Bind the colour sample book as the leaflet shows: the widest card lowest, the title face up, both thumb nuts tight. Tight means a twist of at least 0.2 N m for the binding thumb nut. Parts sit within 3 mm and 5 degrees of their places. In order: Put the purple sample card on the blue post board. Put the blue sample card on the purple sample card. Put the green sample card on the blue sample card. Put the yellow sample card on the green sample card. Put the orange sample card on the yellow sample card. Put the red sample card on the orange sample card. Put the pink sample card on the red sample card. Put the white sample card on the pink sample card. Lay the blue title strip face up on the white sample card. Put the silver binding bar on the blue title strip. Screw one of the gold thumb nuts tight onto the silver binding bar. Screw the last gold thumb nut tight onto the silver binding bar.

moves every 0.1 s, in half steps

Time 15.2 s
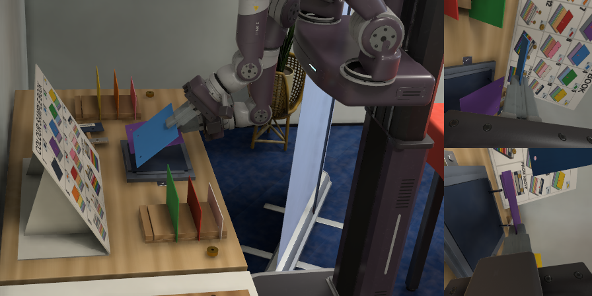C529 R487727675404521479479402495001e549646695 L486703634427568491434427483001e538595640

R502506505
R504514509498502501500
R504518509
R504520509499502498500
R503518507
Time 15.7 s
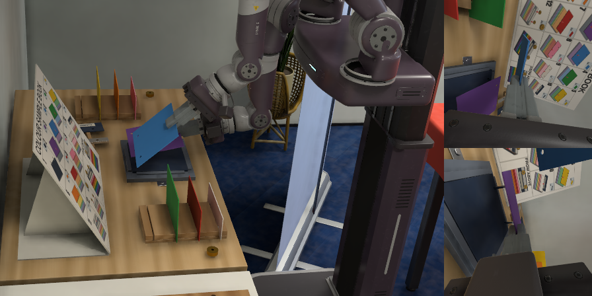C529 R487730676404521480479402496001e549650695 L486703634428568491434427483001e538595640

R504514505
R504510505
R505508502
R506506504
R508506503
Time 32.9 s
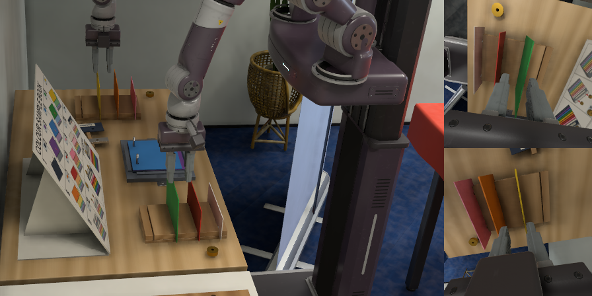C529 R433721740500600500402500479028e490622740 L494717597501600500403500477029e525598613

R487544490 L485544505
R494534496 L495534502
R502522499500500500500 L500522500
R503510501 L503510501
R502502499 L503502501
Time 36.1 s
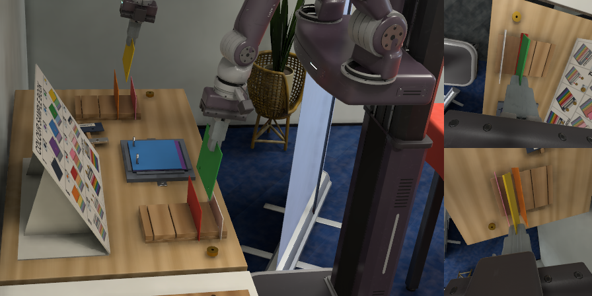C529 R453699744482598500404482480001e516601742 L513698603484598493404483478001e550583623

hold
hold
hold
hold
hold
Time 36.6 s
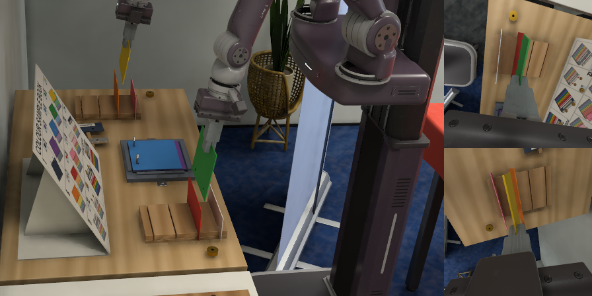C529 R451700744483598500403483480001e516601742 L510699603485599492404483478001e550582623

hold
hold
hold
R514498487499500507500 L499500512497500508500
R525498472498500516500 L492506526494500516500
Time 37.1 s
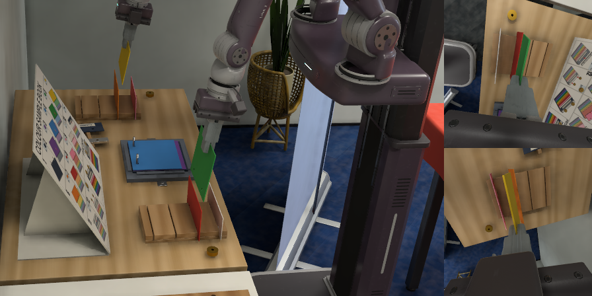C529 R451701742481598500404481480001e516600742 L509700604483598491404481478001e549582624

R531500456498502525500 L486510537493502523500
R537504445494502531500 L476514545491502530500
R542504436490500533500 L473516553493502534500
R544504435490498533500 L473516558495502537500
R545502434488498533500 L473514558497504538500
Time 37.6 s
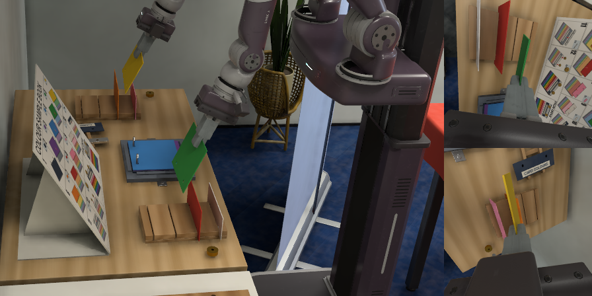C529 R460702727454589495413454483001e527594735 L503704616457589485413454481001e545586630

R545502432486496532500 L475514557499504538500
R544502431482494530500 L475516557499504538500
R541502434482492528500 L474516560501504537500
R532500449484494522500 L474522566501504537500
R524500465488494516500e500512485 L475530572496504537500
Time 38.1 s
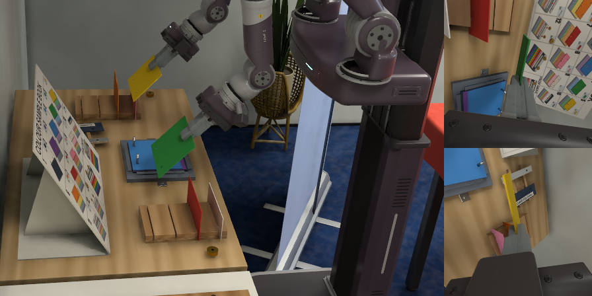C529 R471703710432571481430430488001e534596728 L495709632429569486433427484001e534601640

R514500483 L476538578494502536500
L473542584492500536500
R500498500498500501500 L474544586489498535500
L477546587489498535500
L481544585491500534500
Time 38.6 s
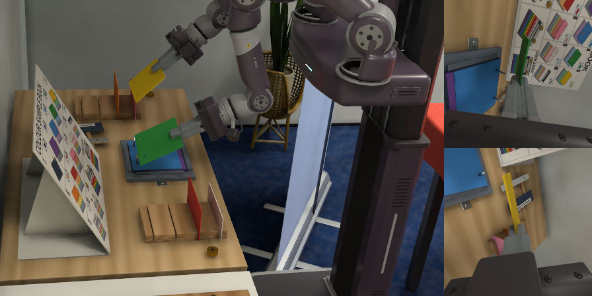C529 R473703708430568478432427489001e534597727 L487721655411541482460409491001e529630669

L483540580490500533500
L485534566492498527500
L490524548495500519500e553562531
L498512525498500510500
L503502507
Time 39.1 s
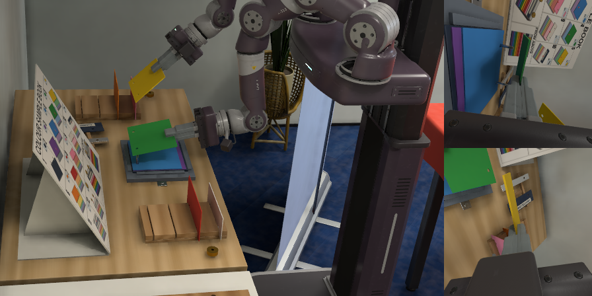C529 R473703708430568478432427489001e533597727 L483729671404520479481402496001e539649683

hold
hold
hold
hold
hold
L503498497
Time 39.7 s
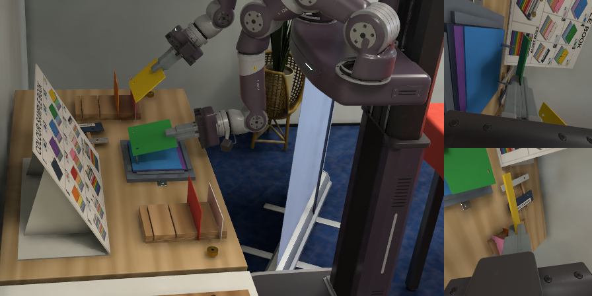C529 R473703708430568478432427489001e533597727 L484729671404520479480402496001e539649683

hold
hold
hold
L502506499
L502514499501500502500
L500514500
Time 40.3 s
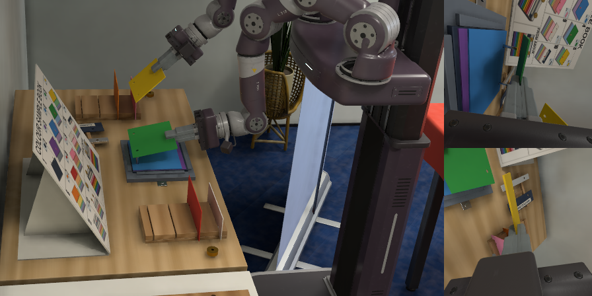C529 R473703708430568478432427489001e533597727 L483730670404520479481402495001e539651683

L502512499
L504506498
L506502499
L507500501
L507500501
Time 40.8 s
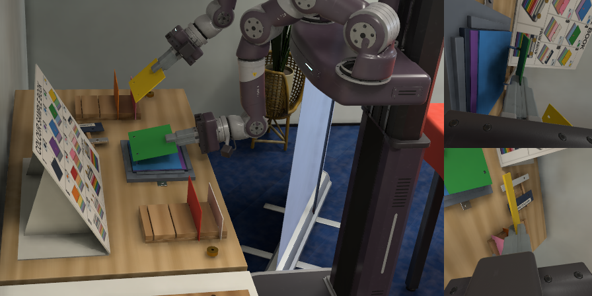C529 R473703708430568478432427489001e533597727 L484733670404519479481402495001e539653683

L506502499
L507502501
L506502499
L504504500
L502512499
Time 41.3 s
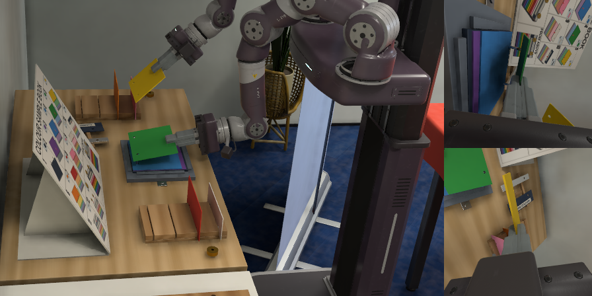C529 R473703708430568478432427489001e533597727 L484733670404519479482402496001e540654683

L502518499
L502518499
L502518499
L502512499
hold
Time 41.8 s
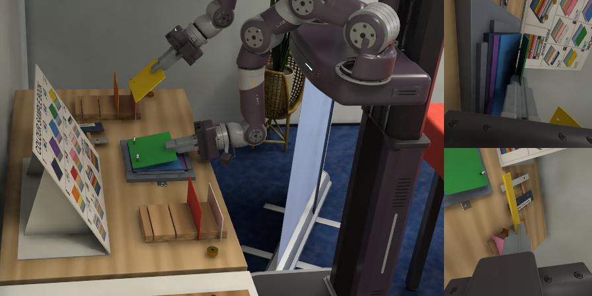C529 R473703708430568478432427489001e533597727 L484738670404519479481402495001e540659683

L502498499
hold
L502498499500500500514
L502498499500500500512
hold
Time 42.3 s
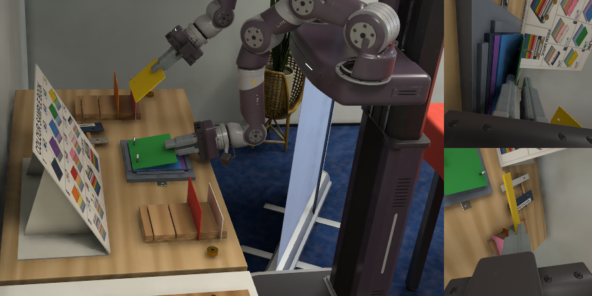C529 R473703708430568478432427489001e533597727 L484738670404520479481402495013e540659683

hold
L504498498
L513498501
L526496504
L535482504
L537466499501502497500
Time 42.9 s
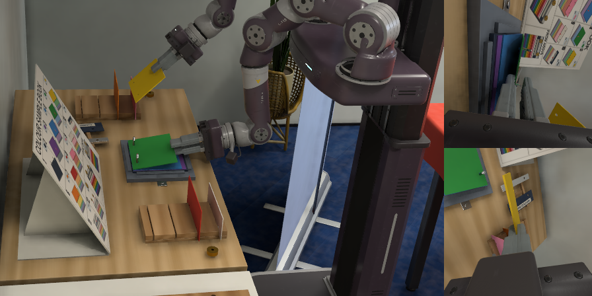C529 R473703708430568478432427489001e533597727 L489737671404520479481402495013e542657685

L525448482504502489500
L509436461505500482500
R502500495501500502500 L498434440509502476500
R503506488500500504500 L493436424511502471500
R508518473499500512500 L491438419510502467500
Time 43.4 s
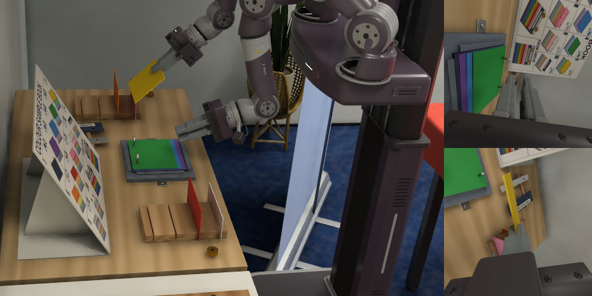C529 R473704707429567478433426489001e533598726 L491721659409539483462408490013e535631672

R514532457497502519500 L492438416510502467500
R517544440497504528500 L492438418510502467500
R521556429497502534500 L494440422510502469500
R524560426497502534500 L496450436508502474500
R526560425496504535500 L498464455506502480500
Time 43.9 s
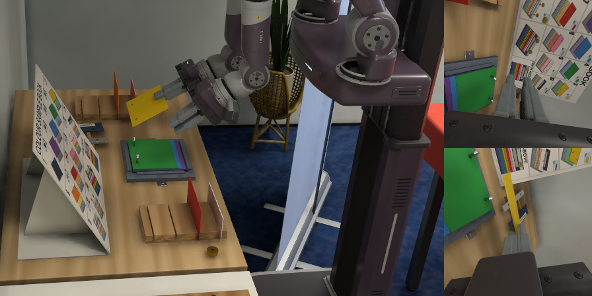C529 R476717691414547479454412492001e533621708 L488706639424564490438423484013e539600645

R527558427496504535500 L500478476
R527556431497502534500 L500490491
R522544445497500528500 L500498500499500498500
R518532461497500519500
R511516480498500510500
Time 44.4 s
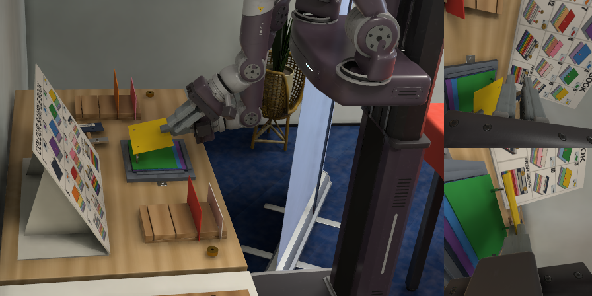C529 R481730674404521480479402495001e543650692 L488703635427568491434427483013e541596642

R507504495
hold
hold
hold
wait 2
R501500502 L502498504
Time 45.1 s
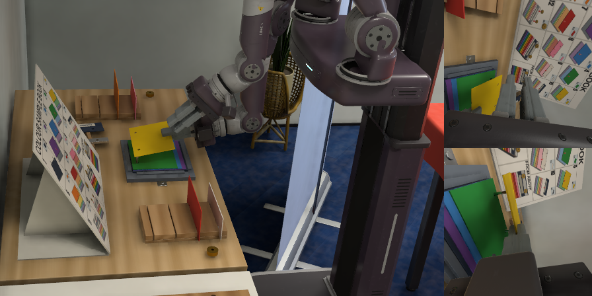C529 R482731673404520480480402496001e543651692 L488703635427568491434427483013e541596642

hold
hold
hold
R498504505
R496510506502500499500
R497512503
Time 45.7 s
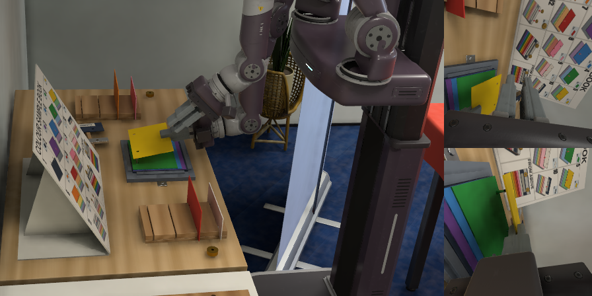C529 R481733674404521480480402495001e543652692 L488703635427568491434427483013e541596642

R499508503
R503504503
R505502502
R505500502
R505500502
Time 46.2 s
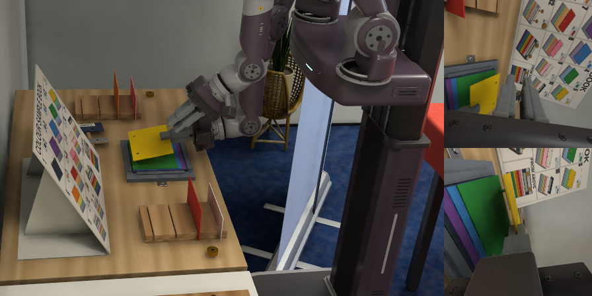C529 R481734674404521480480402495001e543654692 L488703635427568491434427483013e541596642

R508500503
R508502503
R508504503499500498500
R505506502
R503510503
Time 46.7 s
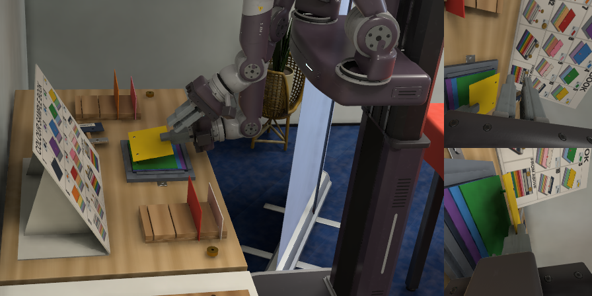C529 R481735674404520480481402496001e543655692 L488703635427568491434427483013e541596642

R503516503
R503520503
R503520503
R503512503
hold
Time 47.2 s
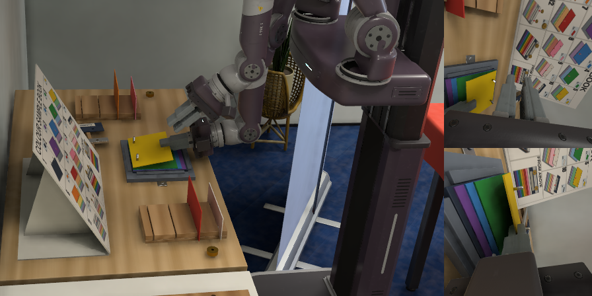C529 R481740674404520480480402496001e543659693 L488703635427568491434427483013e541596642

hold
hold
R503498501502500499514 L509504492499500494522
R505498502502500499512 L516510478497498484537
R515498504 L523518464498498475500
R525496507 L530522454497498469500
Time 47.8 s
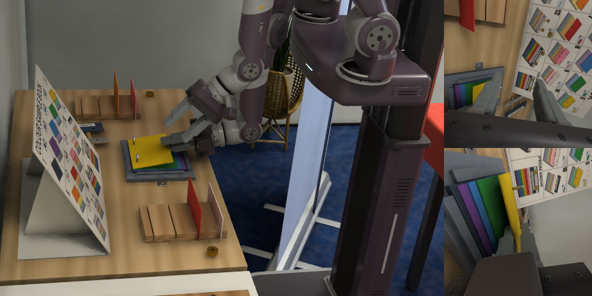C529 R483740674404521480480402495013e544659692 L491706631435576490426435483050e542595639

R531482510499500498500 L535524450497496464500
R532468514498500496500 L535524450499496463500
R516450526500500491500 L535524450501498462500
R498436536502498486500 L534524452504498463500
R487448536501500487500 L525516467503498472500
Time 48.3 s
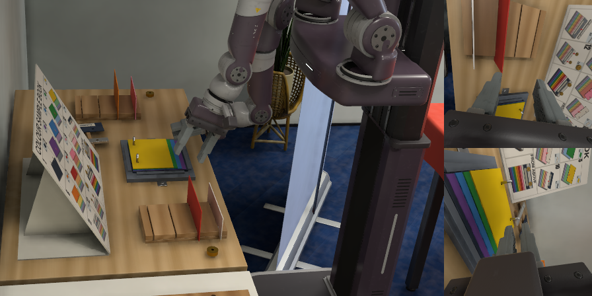C529 R488729680406528479472404494013e544644693 L500713617465593490409463481050e542594630

R484470529500500489500 L515508480502498484500
R487478525500500491500 L511506484501498488500
R489478525500500491500 L512506484502500490500
R488478523502500490500 L510502483502500490500
R490478522502500490500 L511502484504500489500
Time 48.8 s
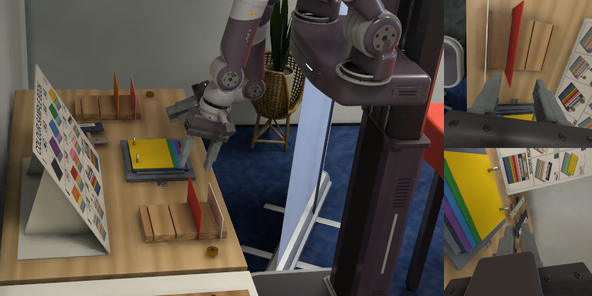C529 R484723686410538479463407493013e538632700 L503716612477597491405476480050e540595626

R489478525500498489500 L513506479501498488500
R486476528501498488500 L515508478503500488500
R486474528501500488500 L515508485506500489500
R486474528501500487500 L516508486506500489500
R486472528501498487500 L515506485505500487500
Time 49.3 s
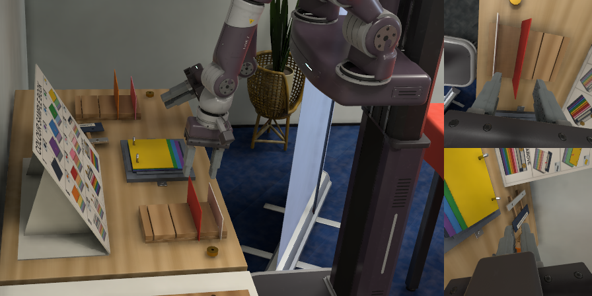C529 R481717692414547479454412492013e534619708 L506718607487599495403487479050e539598621

R481466537502498484500 L516508482505500487500
R471452554502498475500 L515508480505498487500
R465448565504500470522 L514508483505498487500
R465462570510502467500 L509502492
R464480568512504467533
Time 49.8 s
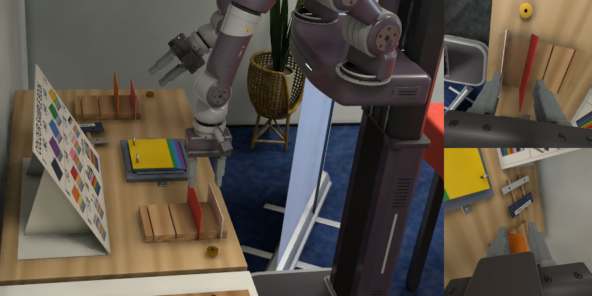C529 R473706707429568480433427488035e532600725 L510721602500600500403500478050e538602616

R464502566514506468500
R463518564516506467500e487496515 Le492496497
R464524562515506465500
R466524561515504465500
R466524561513502466500
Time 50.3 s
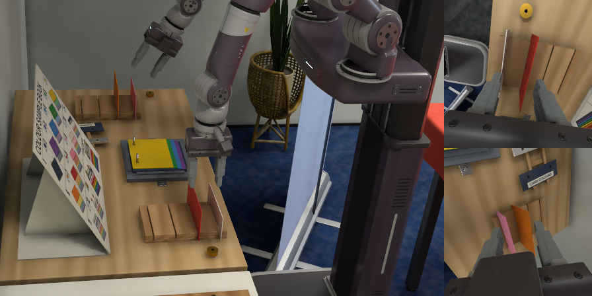C529 R463710725454589493413454483051e525599733 L510721602500600500403500478050e537601616

R465524564511502465500
R464524566508502464500
R465522564506502464500
R467522558505500467500
R472518551502498471500
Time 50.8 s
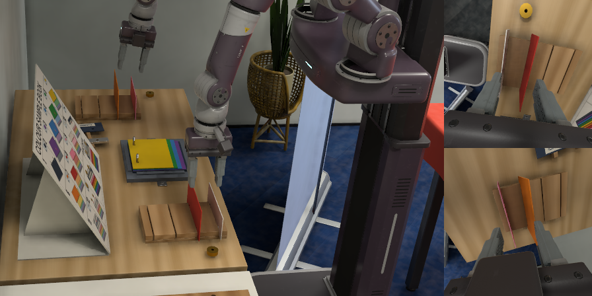C529 R453717741487599500403487481051e511611741 L510721602499600500403499478050e537601616

R480514539500500476500
R487508525500500485500
hold
R501498502502500499500
hold
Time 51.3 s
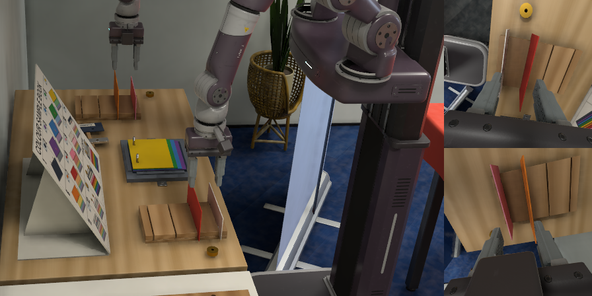C529 R449719747500600500402500481051e506620745 L510720602499600500403499478050e537601616

hold
B501500501
B503501504
B504502505
hold
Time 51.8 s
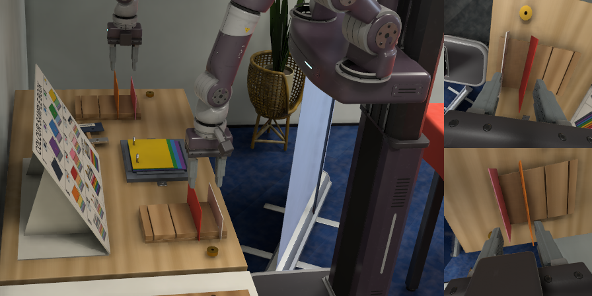C529 R448719745500600500402500480051e504621743 L510720601499600500403499477050e537601615

R504498498
hold
hold
hold
hold
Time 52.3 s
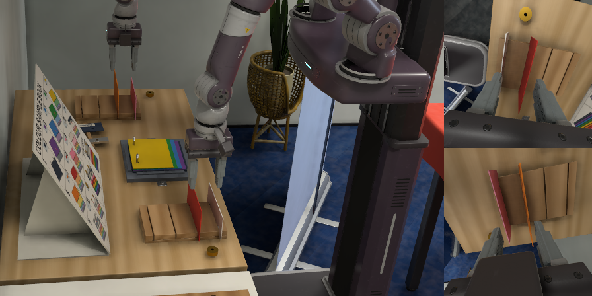C529 R448719745500600500402500480051e504620743 L510720600499600500403499477050e537601615

hold
hold
R503498501
hold
R499502498500500500486 L498502501500500500487
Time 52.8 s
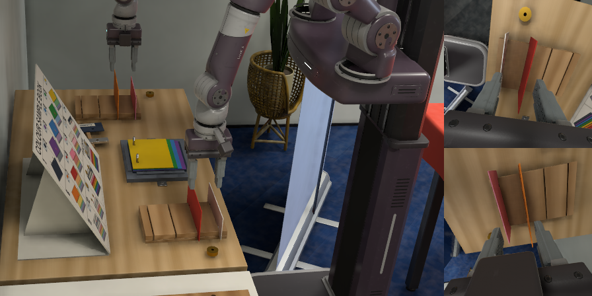C529 R448719745500600500402500480051e504620743 L510720600499600500403499477050e537601615

R492516491 L488516503
R485530485500500500492 L480532504500500500491
R485542485 L479540503
R488542488 L486542502
R497534493 L496532502
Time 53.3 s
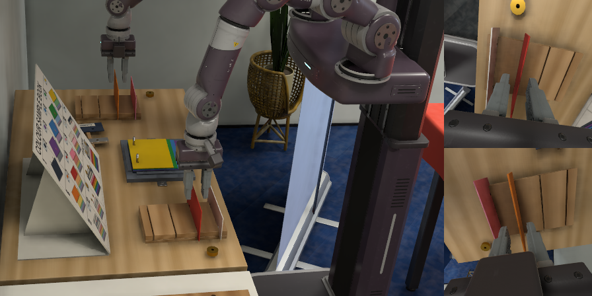C529 R444728742501600500402501480028e501631741 L505729601500600500403500477028e533610614

R502520499 L502520499
R503508501 L503508501
R503500501
hold
R503498501498500501472 L502498499500500500472
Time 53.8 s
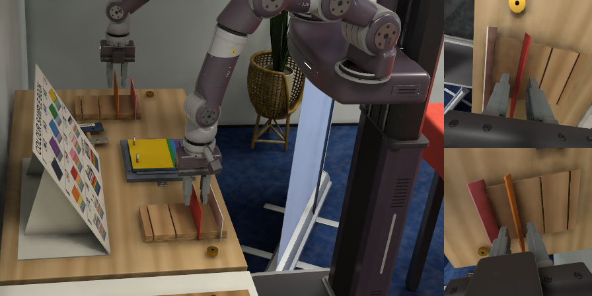C529 R444731742500600500402500480028e501634741 L505732601500600500403500477028e532612614

hold
hold
hold
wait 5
R504498498
hold
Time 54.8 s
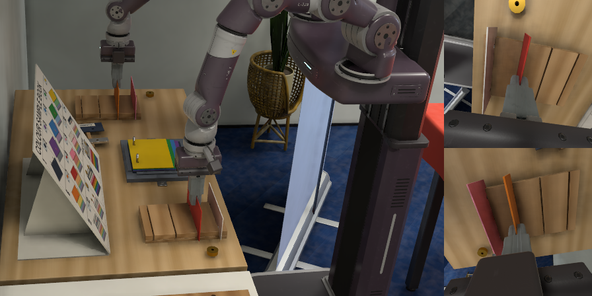C529 R444731741500600500402500480001e501633741 L505732601500600500403500477001e532612614

hold
R504484500 L503484501
R505466502501500502500 L503468501499500503500
R507440501501500508500 L505448502495500509500
R511422500500500515500 L507430506491502515500
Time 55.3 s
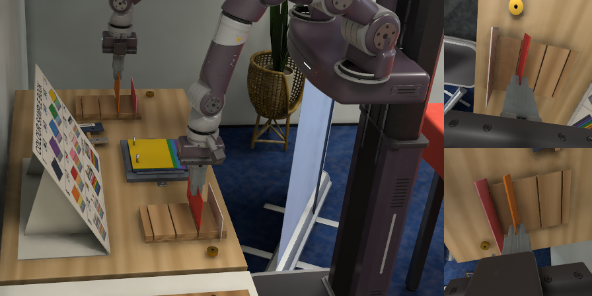C529 R445722741496600500402496480001e503625741 L505724601495600497403495477001e534606615

R519416494500500524500 L505426515490502522500
R531426486500500530500 L498434525487500530500
R544450472499500533500 L485452540488500533500
R554476459496502535500 L471468554491502534500
R557490451494502536500 L466478561494504536500
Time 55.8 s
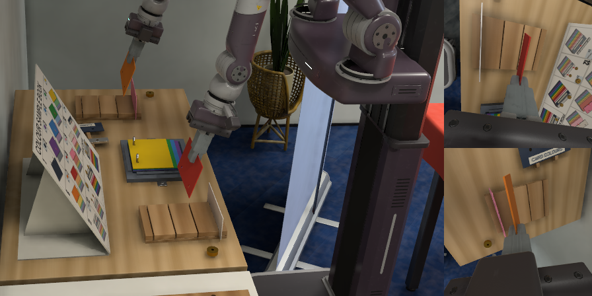C529 R454709735468595499407469481001e518601738 L502711610469594488408467480001e541591625

R560496447491500534500e527482488 L465480565496504535500e502500545
R564498446489498535500 L465480565498504536500
R565496445489498535500 L465480565501504537500
R561496445487494534500 L467480565505504535500
R557502442484494533500 L468482562505506535500
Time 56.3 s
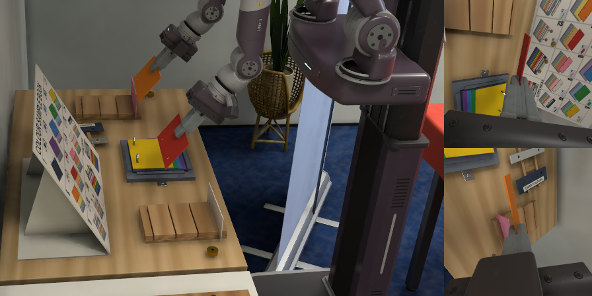C529 R472708719436576488426435484001e528597731 L492705629437577489425436483001e540592637

R545512434483494531500 L476486550504506529500
R531524425488496532500 L483490536504504520500
R516538417492498532500 L490494517505502511500
R507546412494500531500
R505550406495500533500
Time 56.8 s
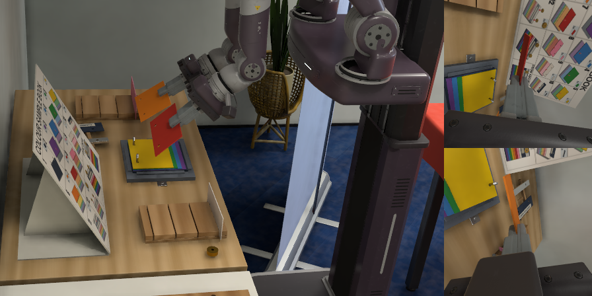C529 R478717697417553481448415490001e530615713 L488703635427568492433427483001e538595641

R506550405495500533500
R508552409495500533500
R508550414496502530500
R506540430497502523500
R506530449496500517500
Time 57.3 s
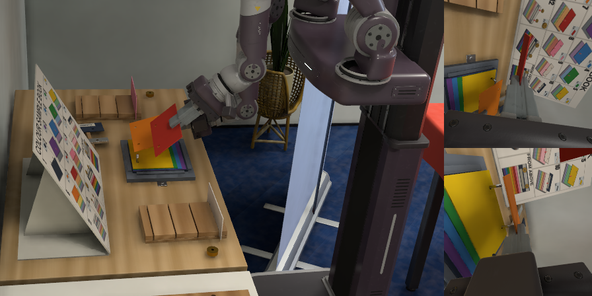C529 R479729675406528481473404494001e539643693 L488703635427568492433427483001e538595641

R504516474498500510500e528542505 Le498500501
L502498504
hold
hold
hold
hold
